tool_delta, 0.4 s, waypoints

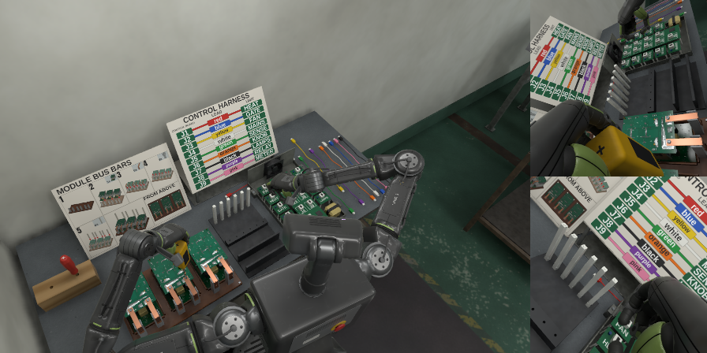R 103 1166 846, -8 100 6, -78 -10 62, 9, tips 17 30 106, 18 64 108, 6 43 74, -10 40 66, -22 39 59. L -206 1047 551, 3 100 -1, -43 1 -90, 36, tips 15 -21 124, 21 -72 126, 5 -71 125, -13 -63 121, -27 -66 109. Base. Camera 1339, 4 78 63, 100 -5 0

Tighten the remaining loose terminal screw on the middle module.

R500500500499499500499t500500500i499499500m500500500r500500500l500500499 L500500505500500499485t505458483i499526492m501515494r500499500l500499500 B500500500
